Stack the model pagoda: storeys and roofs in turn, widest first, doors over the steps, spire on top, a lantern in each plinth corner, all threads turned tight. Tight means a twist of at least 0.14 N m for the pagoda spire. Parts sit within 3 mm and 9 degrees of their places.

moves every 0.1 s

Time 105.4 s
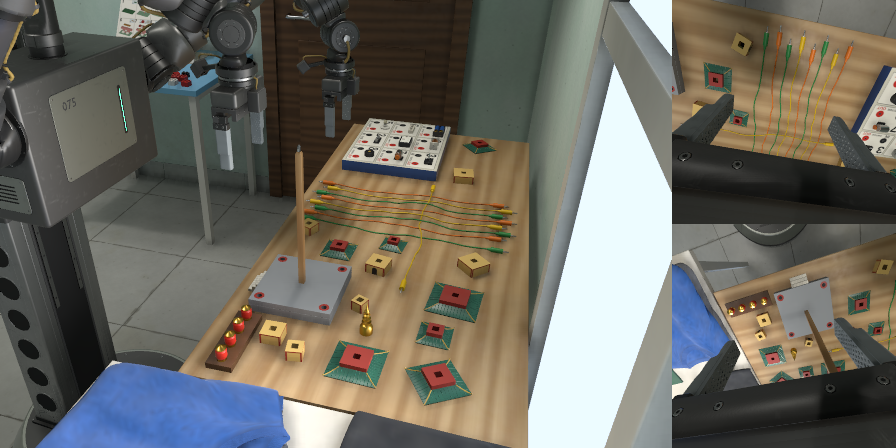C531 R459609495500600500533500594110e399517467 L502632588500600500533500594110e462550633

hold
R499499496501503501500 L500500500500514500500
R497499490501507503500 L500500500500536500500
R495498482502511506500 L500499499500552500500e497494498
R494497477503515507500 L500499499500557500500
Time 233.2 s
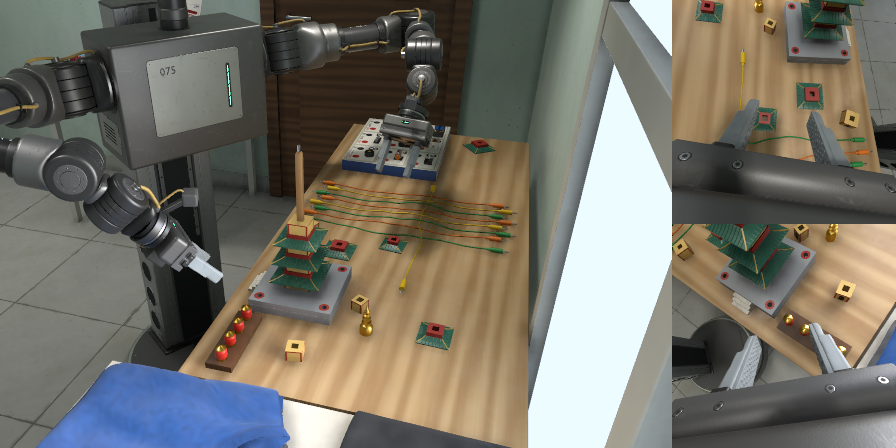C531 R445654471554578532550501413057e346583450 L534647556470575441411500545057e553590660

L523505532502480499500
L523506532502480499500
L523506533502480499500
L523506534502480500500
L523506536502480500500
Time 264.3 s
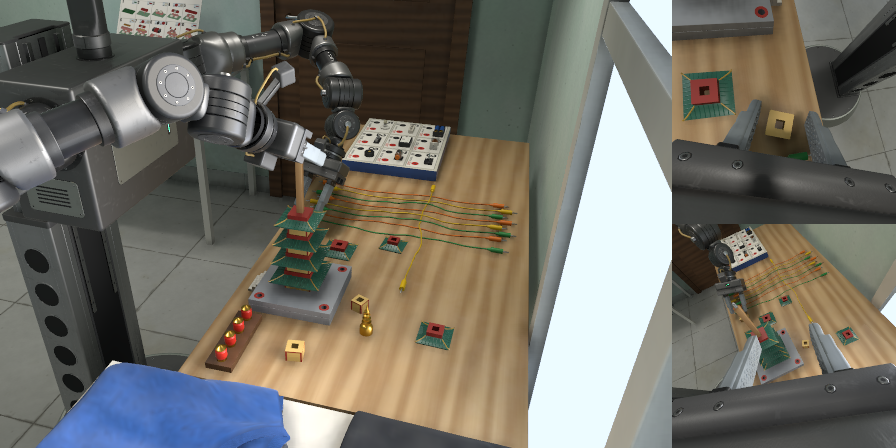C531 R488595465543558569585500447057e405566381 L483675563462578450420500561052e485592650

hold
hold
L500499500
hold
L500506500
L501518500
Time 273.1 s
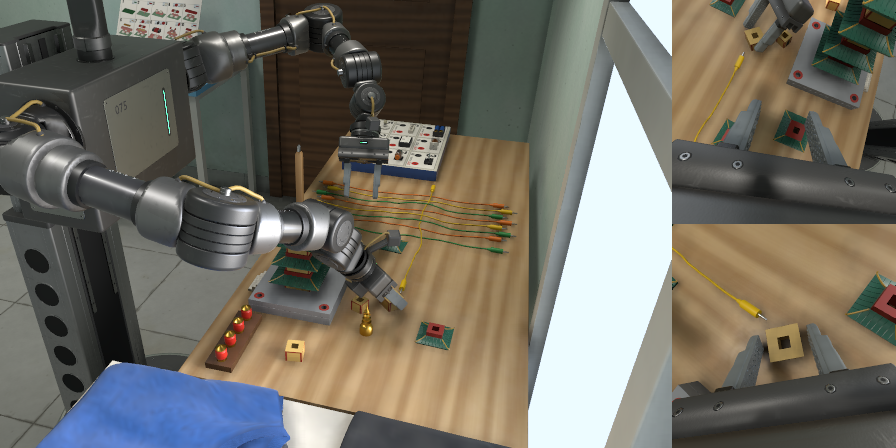C531 R531687493555578531549500413052e459606426 L514654540493577437401500511052e492585639

hold
R500499500500501500460
R500500500500501500460
R500500500500500500460
R499500500500500500463
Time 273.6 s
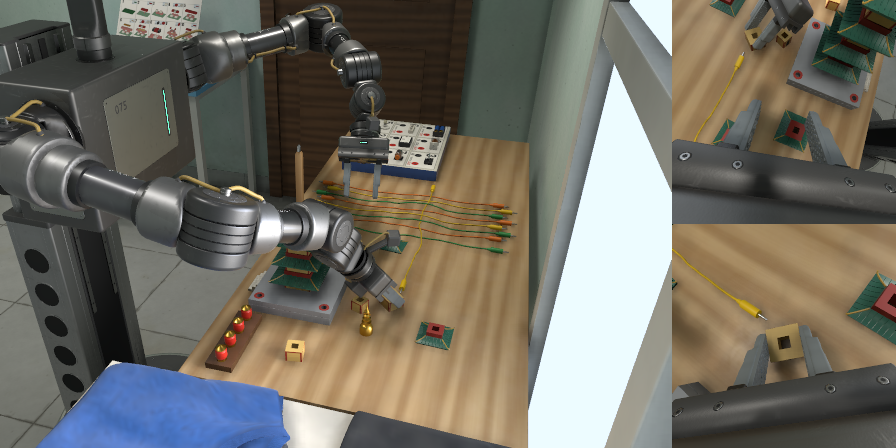C531 R531687493555578530548500413035e459606426 L514654540493577437401500511052e492585639

hold
hold
hold
R500487499
R500474500
R499463500500499500500
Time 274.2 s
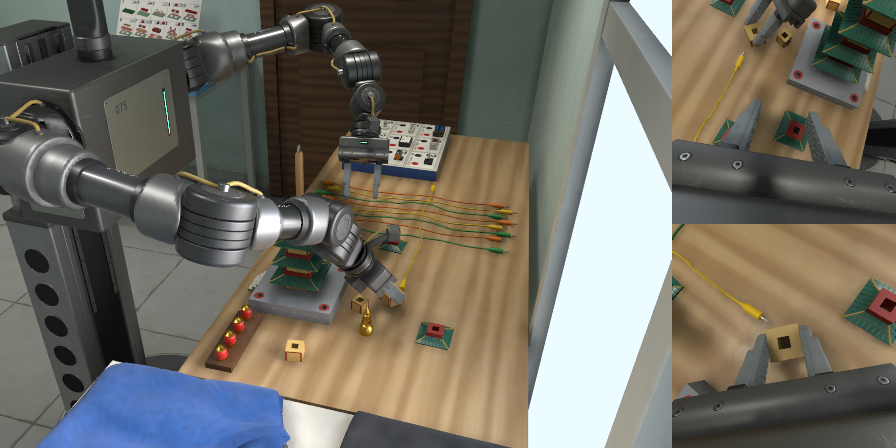C531 R531682493555578530548500412035e459603425 L515654540493577437401500511052e492585639

R497461501500498500500
R493458501500496500500
R488454503500493500500
R483452503500490501500
R481449504500489501500e490461490
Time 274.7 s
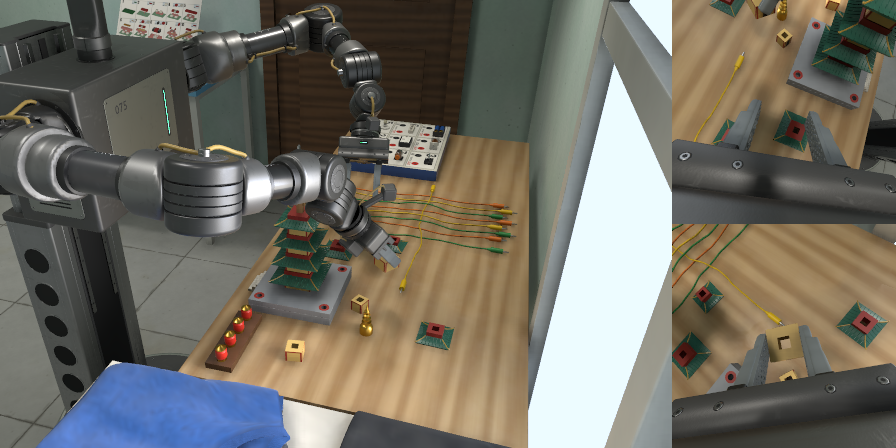C531 R527663494553578534554500416035e457588420 L514654540493577437401500511052e492585639

R480448503499489501500
R480447504499489500500
R480447504500489501500
R479448504500488501500
R478448504500488501500
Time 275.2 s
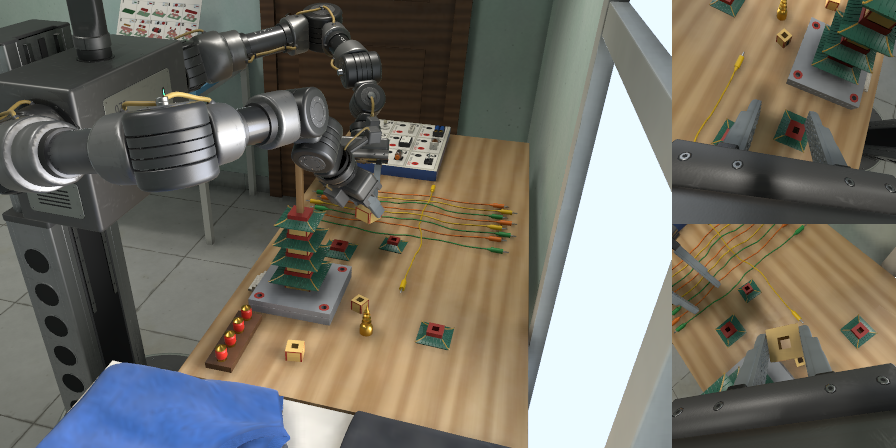C531 R516634496544579544571500429035e450569416 L514654540493577437401500511052e492584639

R477448505500488500500
R475450505500487500500
R472452505499486500500e482470496
R468454506500485501500e481471496
R464458508501484500500
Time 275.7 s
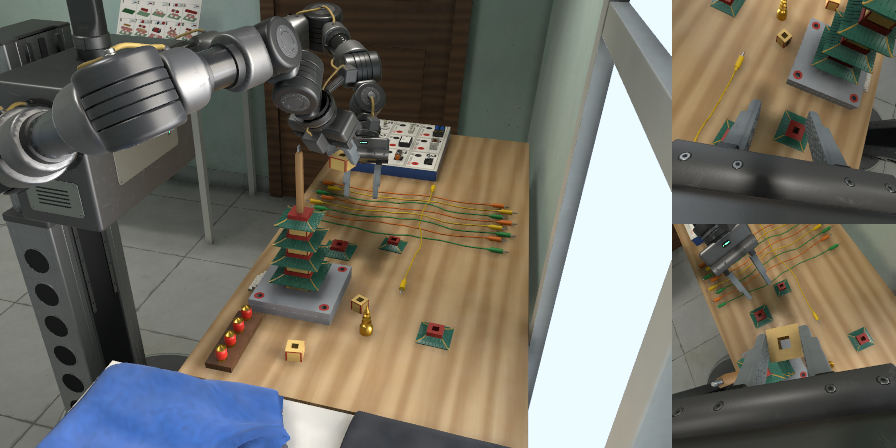C531 R504611498534579551584499445035e441554413 L514654540493577437401500511052e492584639

R460467509501482500500
R459476509501482500500
R465488508501486500500
R474496506501490500500
R486501503501494500500
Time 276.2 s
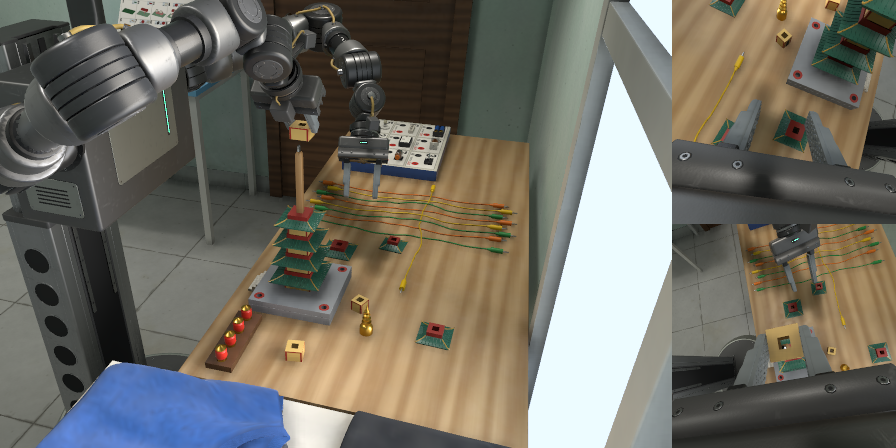C531 R485598503519578560596499471035e434550409 L514654540493577437401500511052e492584639

hold
hold
hold
hold
R500506501500501500500
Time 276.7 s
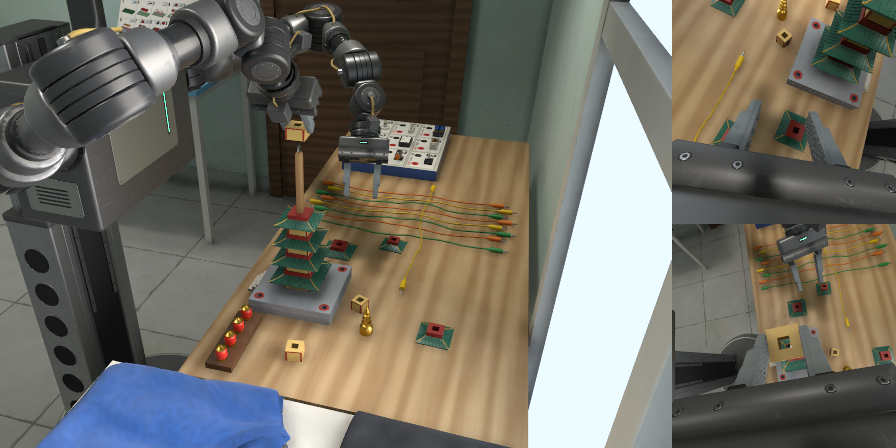C531 R484599503517578561596500473035e434551408 L514654540493577437401500511052e492584639

R500513501
R500517500
R500518500
R500519500
R500522500
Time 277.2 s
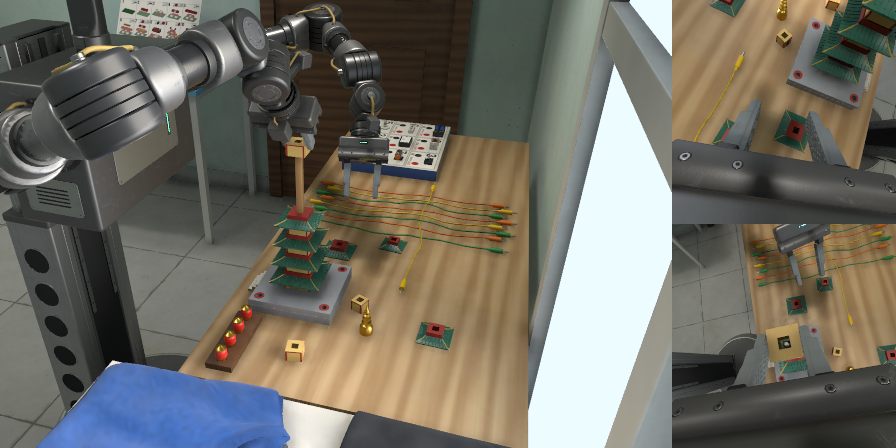C531 R484608503518578561596500472035e437555408 L514654540493577437401500511052e492584639

R500531499e506515497
R500542500e509521497
R500547500
R500548500
R499540500
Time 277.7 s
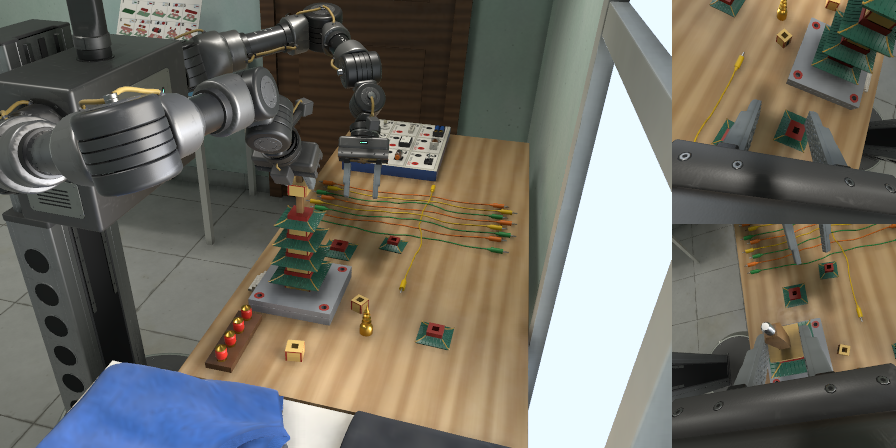C531 R484629503517578561596500472035e441566406 L514654540493577437401500510052e492584639

R499531500
R499521500
R499514500
R500507500
hold
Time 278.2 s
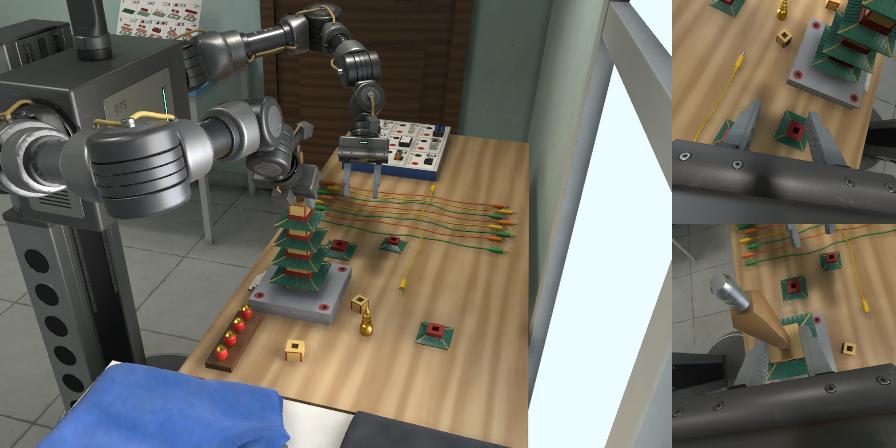C531 R484637503518578561596500472035e444574406 L514654540493577437401500510052e492584639

hold
hold
R500500500500500500517
hold
hold
hold
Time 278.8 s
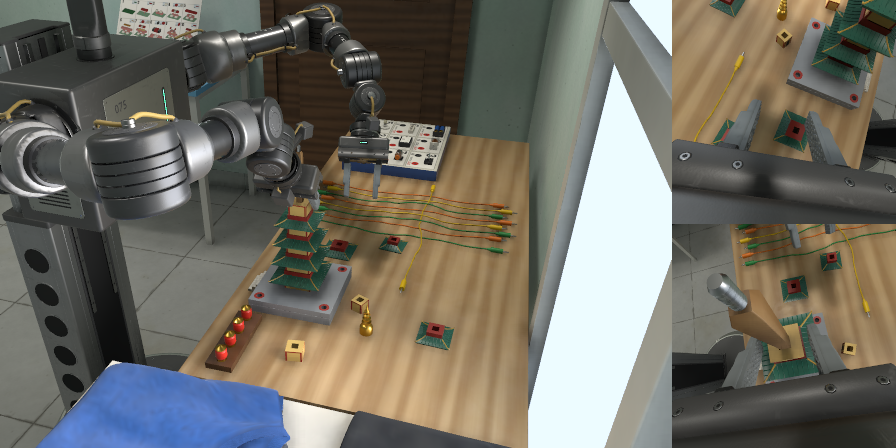C531 R484638503518578561596500472052e444574406 L514654540493577437401500511052e492584639

hold
hold
R498495495 L496507500500502500500
R495487485 L489519501500506500500
R493479472500501500500 L481533502500509500500
R493475462e468484474 L475541502500512500500
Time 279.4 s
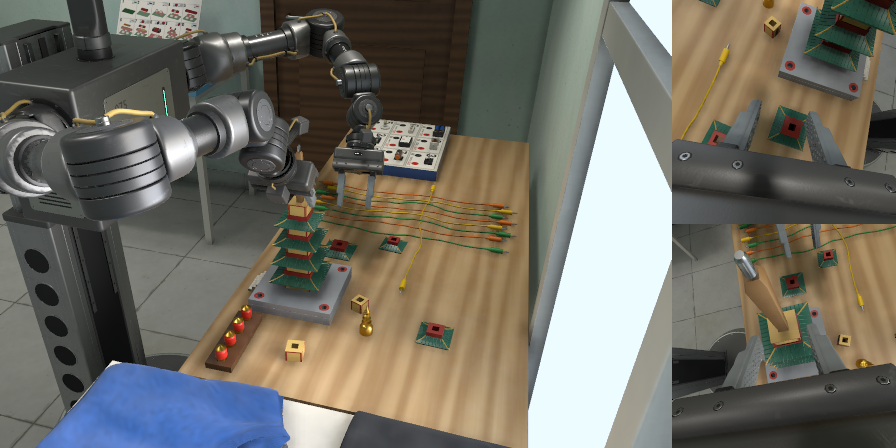C531 R482632496518578560596500472052e439571401 L509663540488577438402500519052e493588638

R497477454500502500500 L475541502500512500500
R503486449500504500500 L480533501500509500500
R509495446500506500500 L488521501500505500500
R512500446500507501500 L495509501500503500500
R513501447500507501500
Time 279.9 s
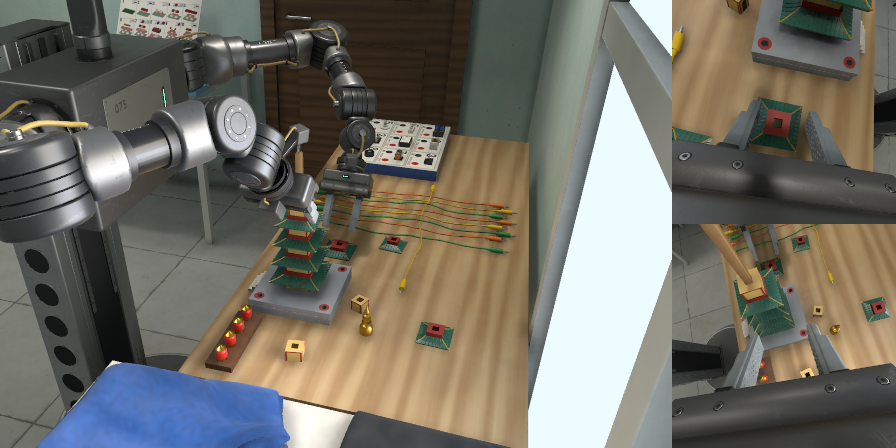C531 R485627470523577559593500463052e422570388 L502675541480577440405500531052e494595637

R513502449499507500500
R511502456499506499500 L500500500
R508501467500505500500e486500493
R505501479
R502500491
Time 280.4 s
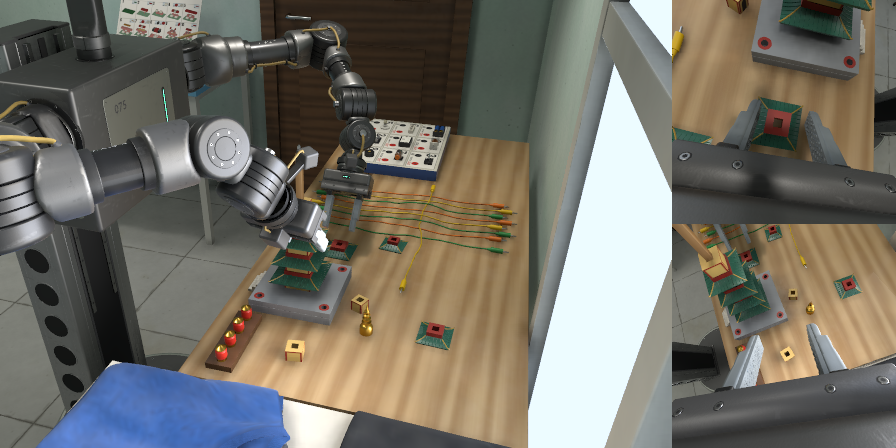C531 R489627452528577557590500456052e413572383 L502675541480578440405500531052e494595637

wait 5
R500499501
hold
hold
R500500500
hold
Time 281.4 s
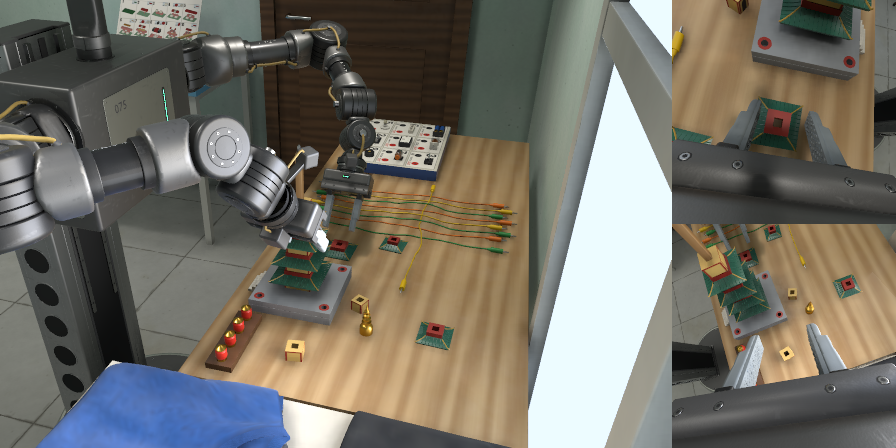C531 R489627452528577557590500456052e413572383 L502675541480577440405500531052e494595636

L500502500
L500512500
L501523500
L501528500e503511493
L501525500e502509494
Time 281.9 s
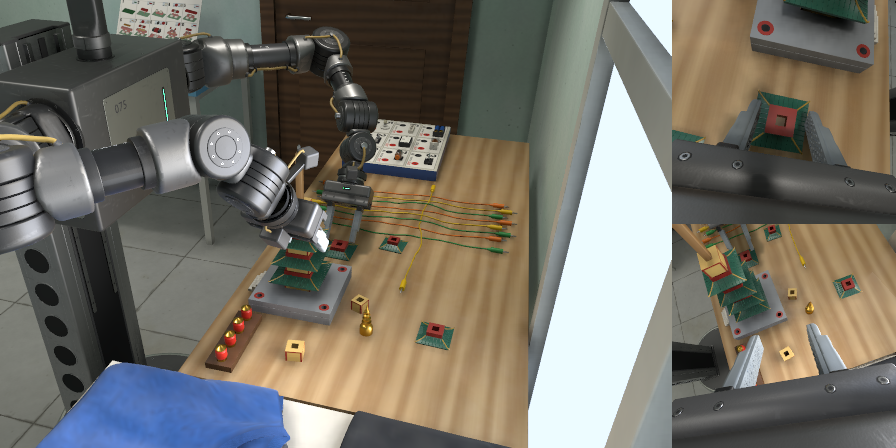C531 R489627452528577557590500456052e413572383 L503684541480577440405500531052e495599635

L500515500e502507496
Le500505500
hold
L499500501501500500460
L500499500500500500460
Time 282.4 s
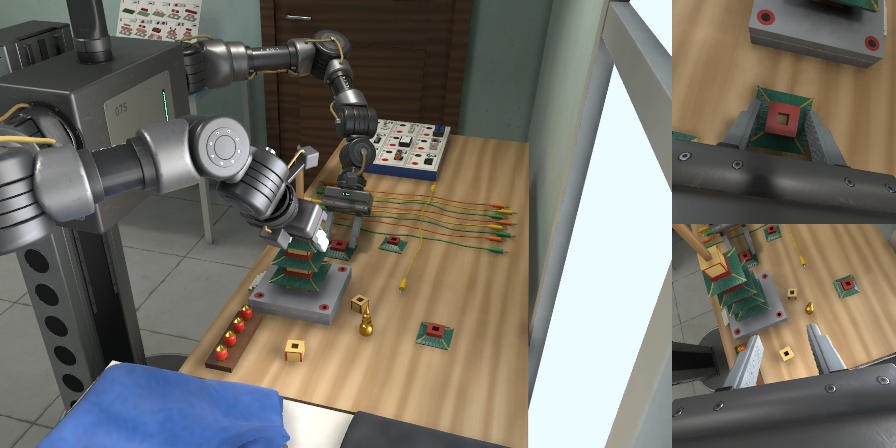C531 R489627452528577557590500456052e413572383 L503686541480578440405500531052e496601634

L500500500500500500460
hold
L500500500500500499463
hold
L500500500500500500500
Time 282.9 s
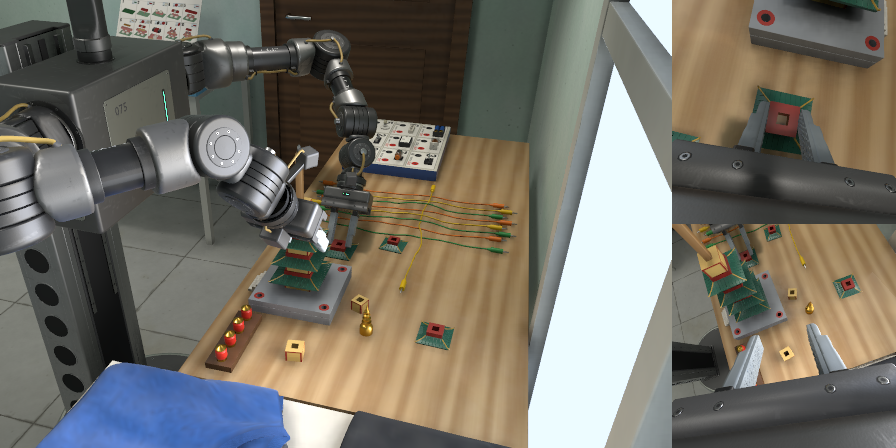C531 R489627452528577557590500456052e413572383 L503686541481578440405501531034e496601634

hold
hold
hold
L499487500
L499473500
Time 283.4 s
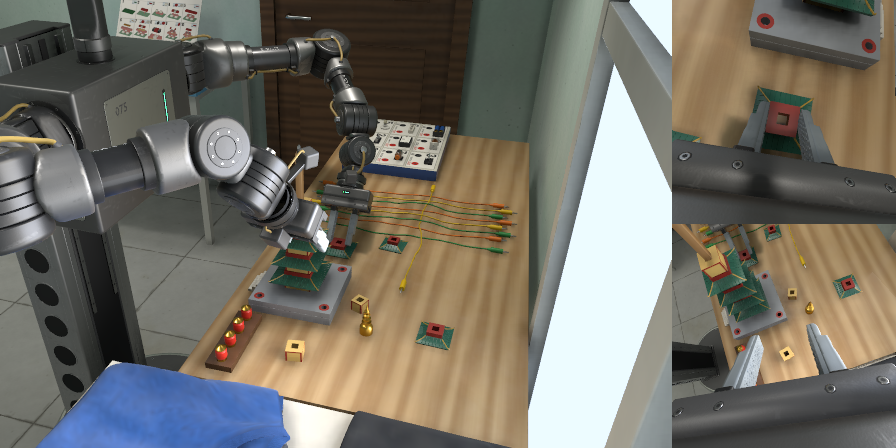C531 R489627452528577557590500456052e413572383 L503683541481578440405500531034e495600634

L500463500
L500460500
L501460499501500500500
L501460499
L501456499503500499500e497471499
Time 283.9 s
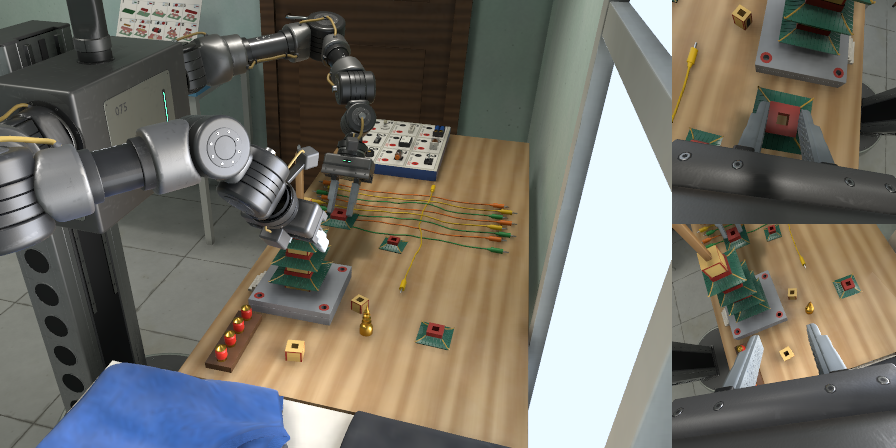C531 R489627452528577557590500456052e413572383 L503663541481578441405500531034e493590637

L502452499504499499500e496466499
L503446497504499499500e496464495
L502446497504499499500e495466494
L499445495503498499500e494467493
L495446492502497499500e493469495
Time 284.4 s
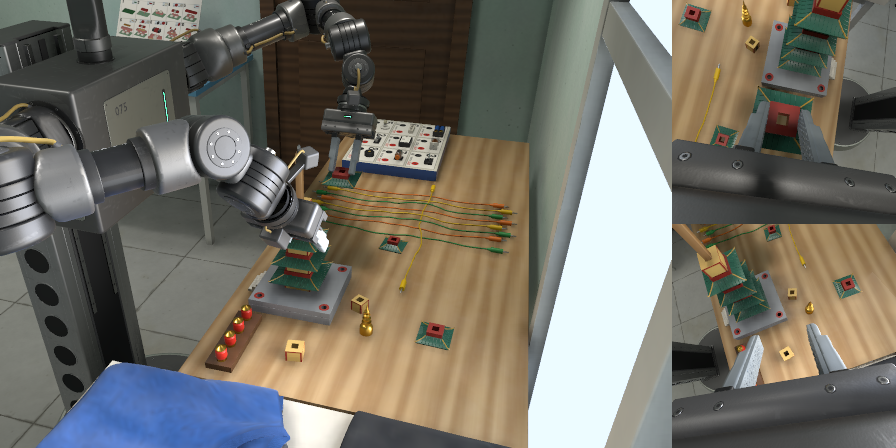C531 R489627452528577557590500456052e413572383 L504639540484582445404500529034e491573636

L491447489501495500500e492471495
L487448485499494501500e492474496
L482450482497493501500e491477498
L479452479495492501500e492480498
L478456474495493501500e495480492
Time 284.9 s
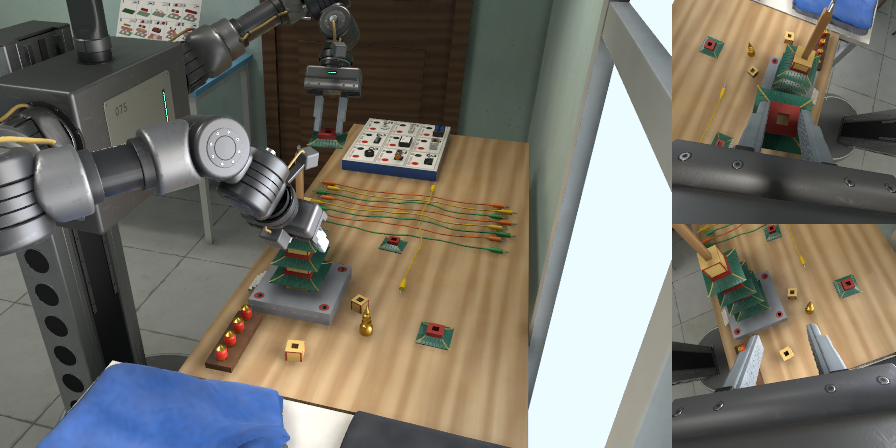C531 R489627452528577557590500456052e413572383 L495611531491580441401500516034e486560634

L478460468495495501500e499480484
L478468460496499501500e503480473
L480476454497503501500e507481464
L483486451499507500500
L486492453500509500500
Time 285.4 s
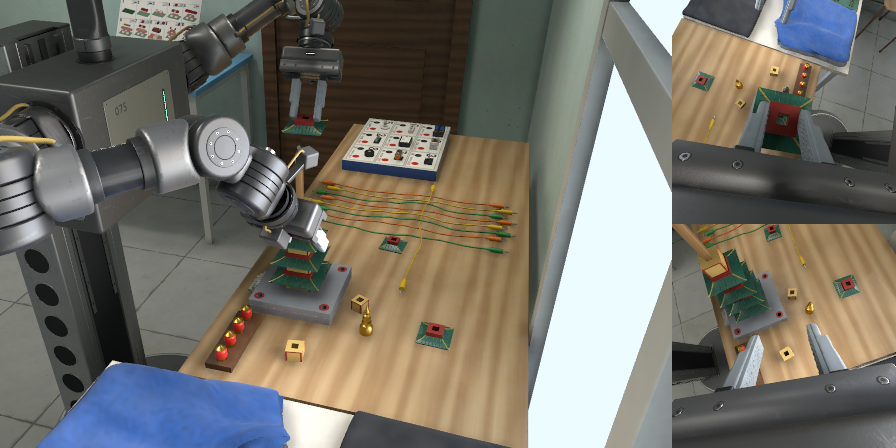C531 R489627452528577557590500456052e413572383 L485598509488578438402500520034e488550619

L490498461500508500500
L494500473500506500500
L497501486500504499500
L499500496
hold
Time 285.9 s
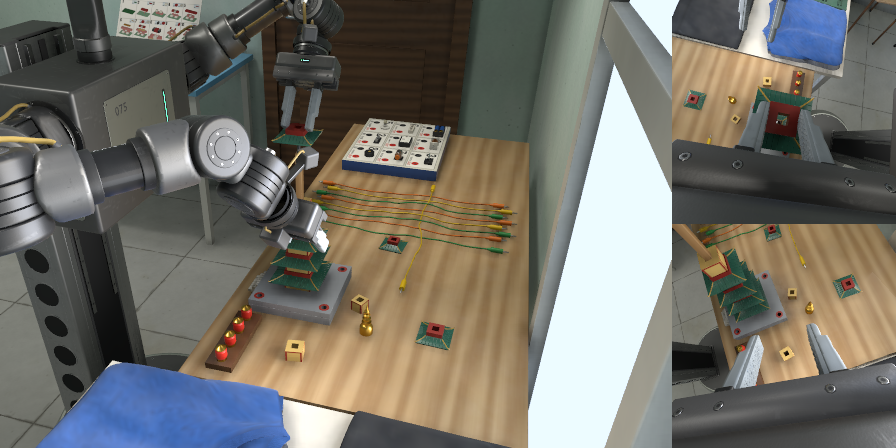C531 R489627452528577557590500456052e413572383 L483598500483578440404500527034e491548606

hold
hold
L500507500
L499514500
L500518500
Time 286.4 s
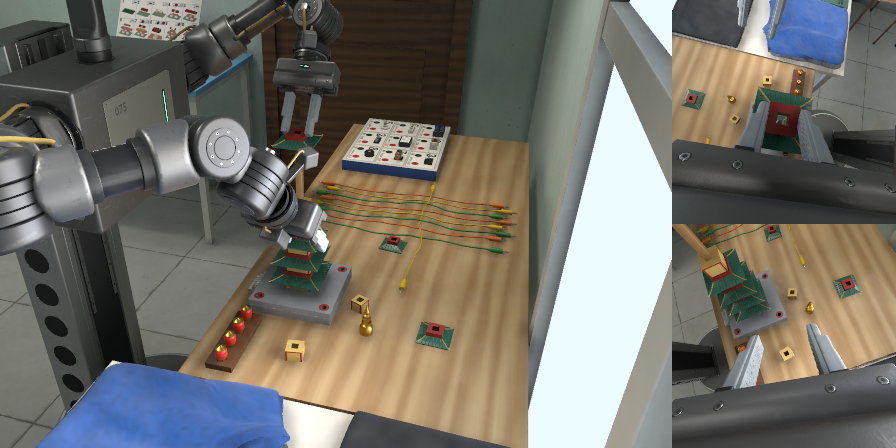C531 R489627452528577557590500456052e413572383 L483602500483578440404500527034e492549606

L500520501
L500522500
L499527500
L500538500e510518498
L499547500500500501500e512524497
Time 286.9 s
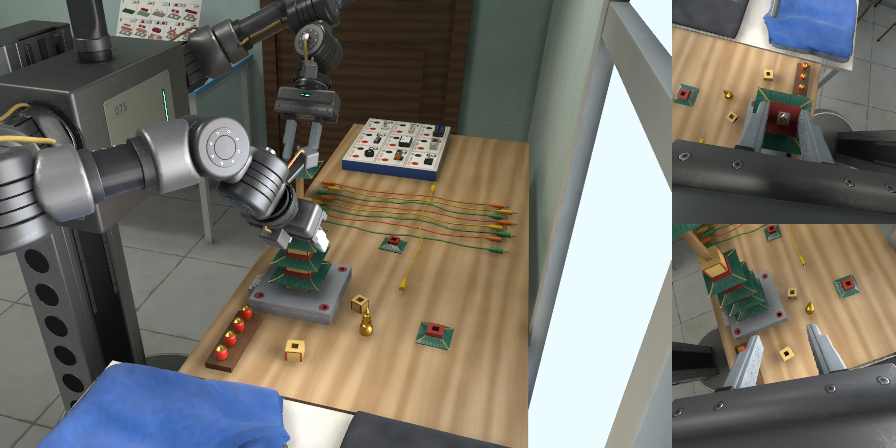C531 R489627452528577557590500456052e413572383 L483616500484578439404501527034e496556605

L499544500e512525497
L499536500e510522497
L499525500e507515497
L499516500e504509498
L499508500
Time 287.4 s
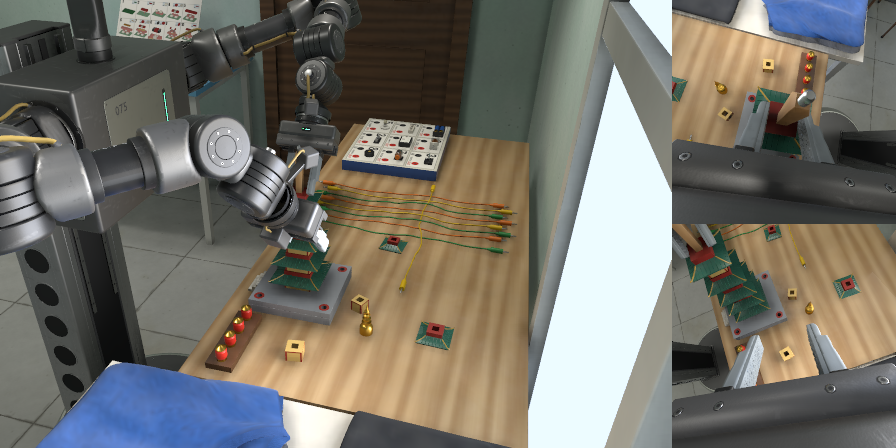C531 R489627452528577557590500456052e413572383 L483631500483578439404500527034e500565603

hold
hold
L499500500500500500517
hold
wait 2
R500502500500500500495 L500498502
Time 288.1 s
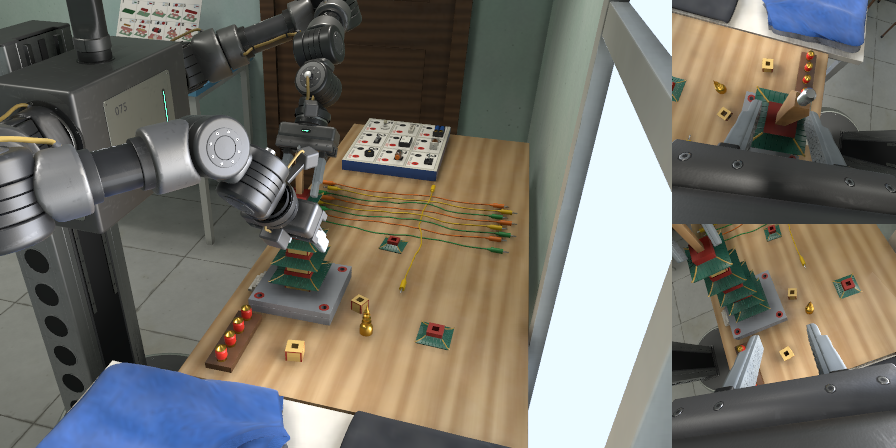C531 R489627452528577557590500456052e413572383 L483631500483578439404500527051e500566603

R498515501499497500500 L503491510
R496530503499494500500 L507483521
R494545505500491500500 L512476532
R493553505500490500500 L517476539500499500500
R491559505500488500500 L526481542500497500500
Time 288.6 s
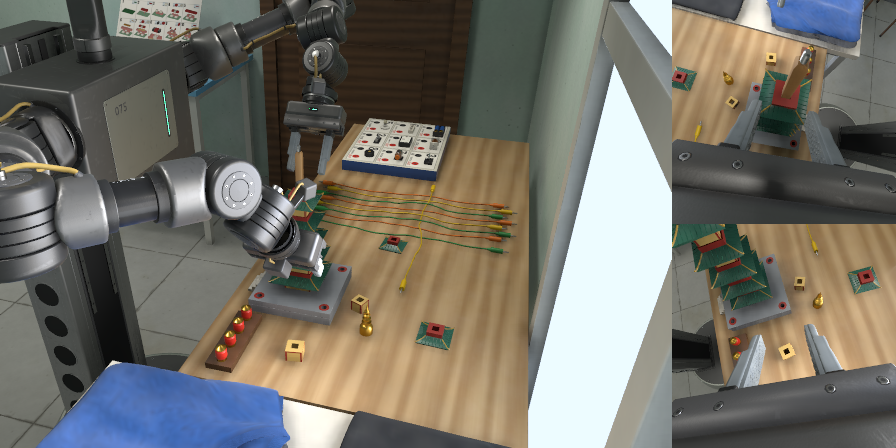C531 R487644454521578559594500466047e416580382 L487623511484578439404500526051e496563617

R492559505500488500500e514526503 L533491541500495500500e485502540
R492558505500489500500e515525505 L537498540500494500500e485503535
R493555504500489500500 L539501539501493500500e487506531
R494544503500491500500 L539501538501493500500e489508526
R495531502500494500500 L536502535500494500500e490508522
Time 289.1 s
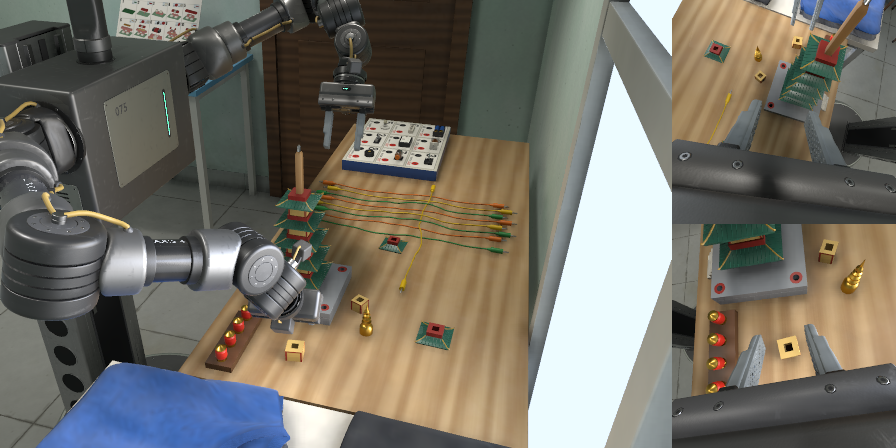C531 R483669456510578562599500484047e424593385 L503620529489578438402500517051e489566634

R497516502500497499500 L529502528500495500500
L520501520500496500500
L510500510
R500500499
hold
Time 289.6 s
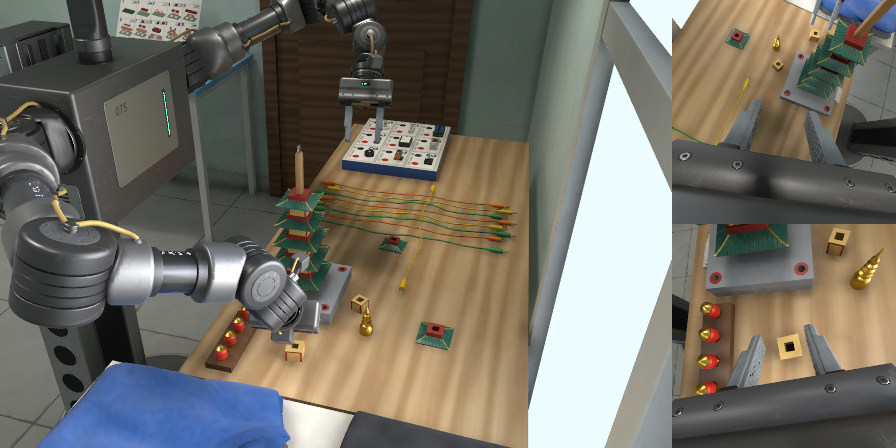C531 R482675456508578563599500488047e425595385 L514621540493578437401500511051e487568639

hold
hold
R500512500
R500524500500499500500
R500530500
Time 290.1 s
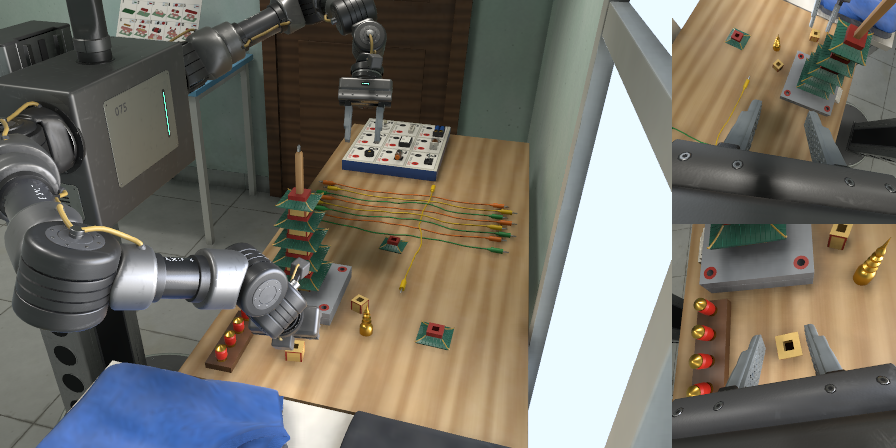C531 R482680456507578563599500489047e426598386 L514621540493578437401500511051e487567639

R501524500
R500514500
hold
hold
R500500500500500500460
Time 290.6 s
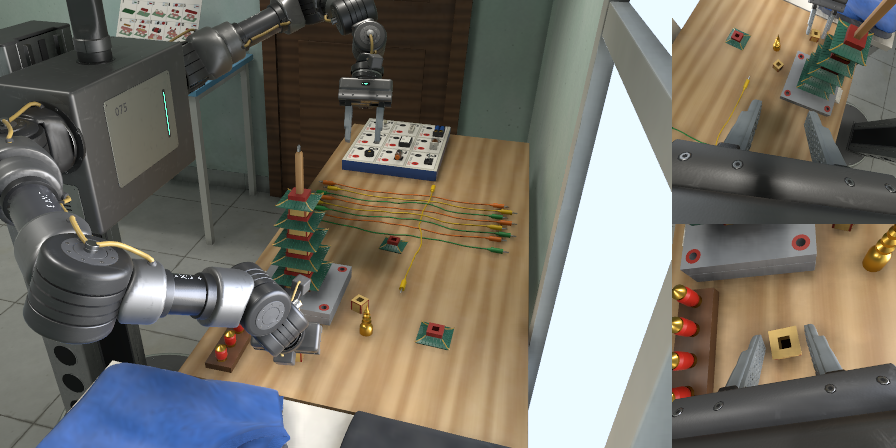C531 R482687456507578563599500489047e427602387 L514621540493578437401500511051e487567639

R500500500500500500460
R500500500500500500460
R500499500500500500460
R500499500500500500469
hold
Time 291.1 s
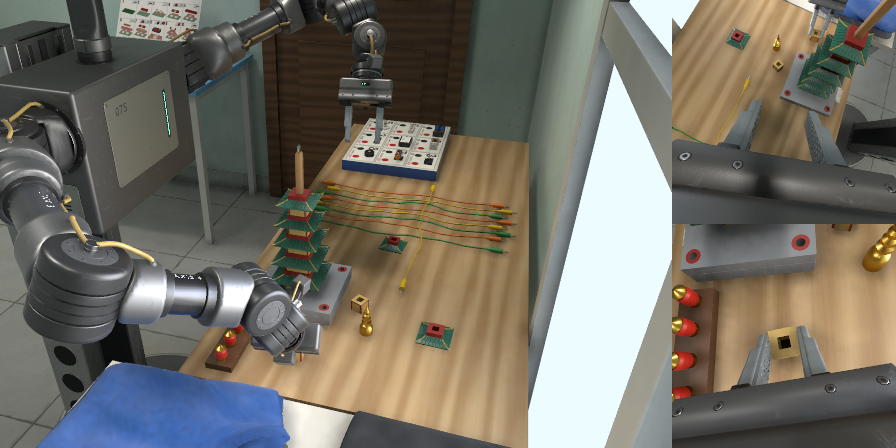C531 R483687456507578563599500489030e427602387 L514621540493578437401500511051e487567639

hold
hold
R500487500
R500473500
R500463501
R499462502
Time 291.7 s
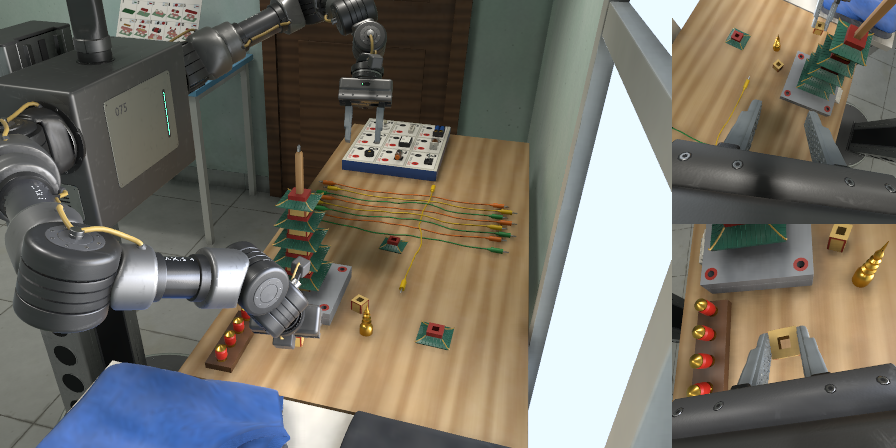C531 R483678456507578563599499489030e425597386 L514621540493578437401500511051e487567639

R499460503500501501500
R500459505e495475498
R499457509500502500500e494474498
R499453513500503500500
R499450517500504500500
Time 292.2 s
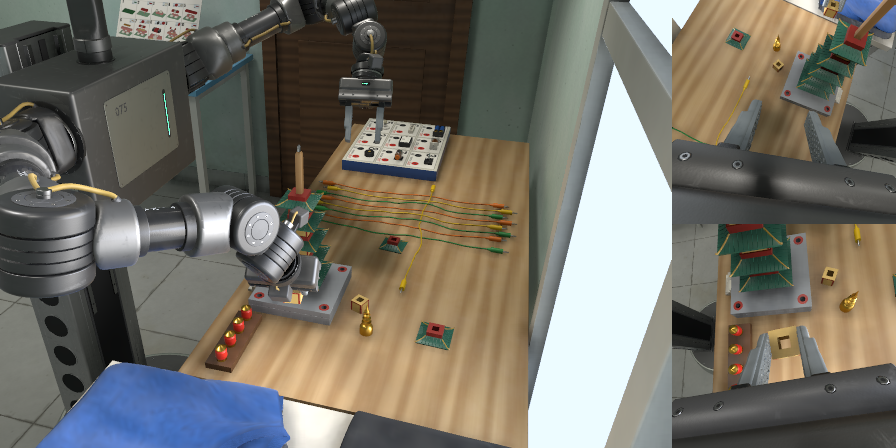C531 R482654461510578562599500485030e423585385 L514621540493578437401500511051e487567639

R498448519500505500500
R498447520501505500500
R498448520501505500500
R499448523501504500500e501471509
R500450526500504500500
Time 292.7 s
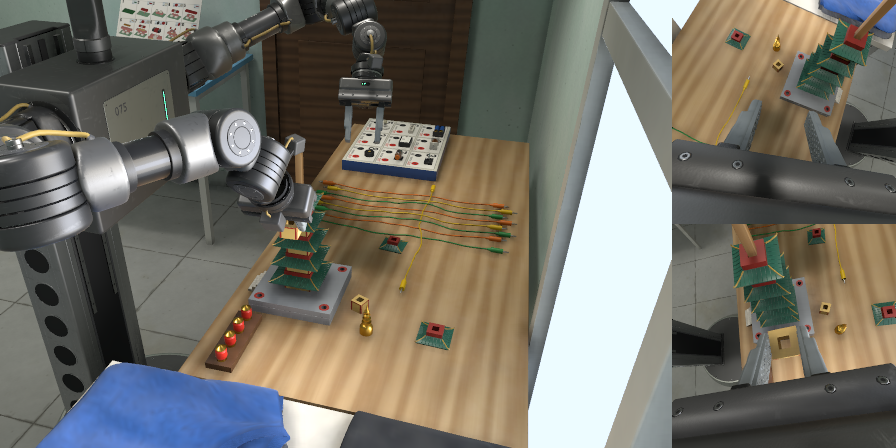C531 R482628471515577562597500477030e421572387 L514621540493578437401500511051e487567639

R500453530500503500500 L500500501
R501456534500503500500
R502458538
R503461540500502500500
R503466543
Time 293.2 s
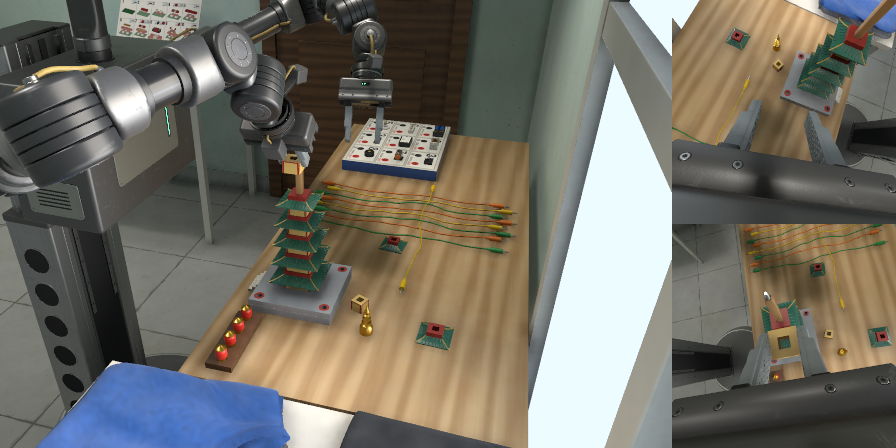C531 R483606489518578560596500472030e427558397 L514621540493578437401500511051e487567639

R503471543e517476531
R503480536e514482527
R502487526e510488520
R501493513
hold
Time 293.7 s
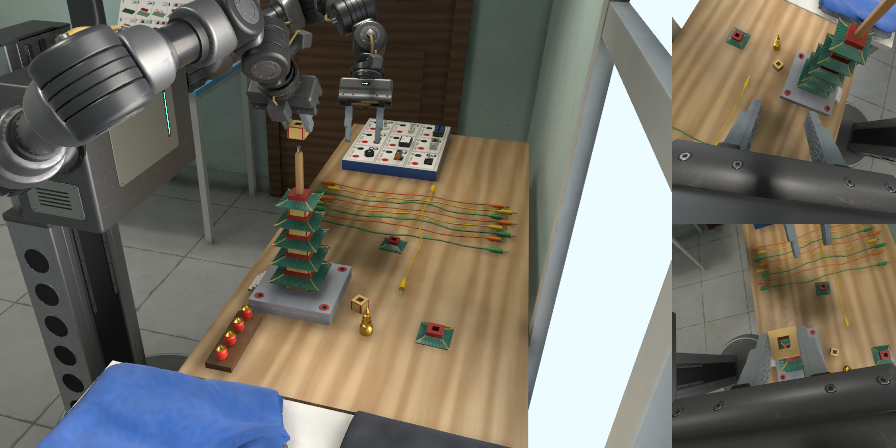C531 R484598503518578560596500472030e434550409 L514621540493578437401500511051e487567639

hold
R500501500500499500500
hold
R500500500
hold
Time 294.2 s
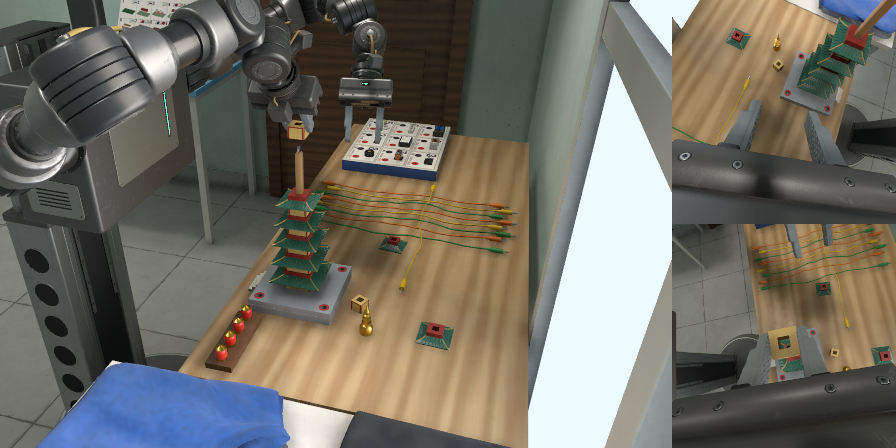C531 R484599503517578560596500473030e434550409 L514621540493578437401500511051e487567639

R500503499
R500510500
R500515500500501501500
R500517500
R500519499
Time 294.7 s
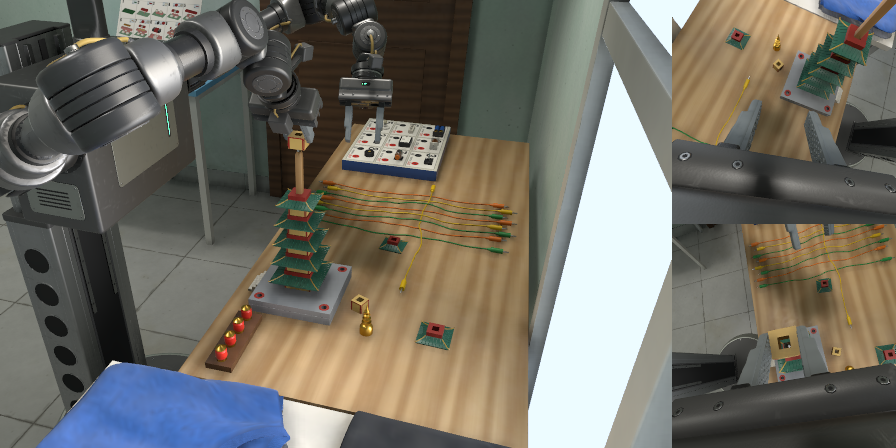C531 R484605503517578560596500472030e435553408 L514621540493578437401500511051e487567639

R499521499
R499526500
R500535500
R500538500
R500534500e507518497
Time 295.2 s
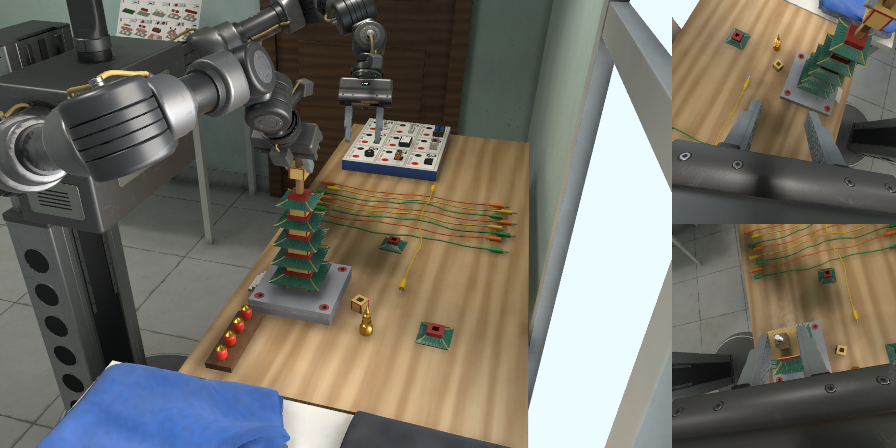C531 R484620503517578560596500472030e439562407 L514621540493578437401500511051e487567639

R500525500e505512498
R499517500
R499510500
R500505500
hold
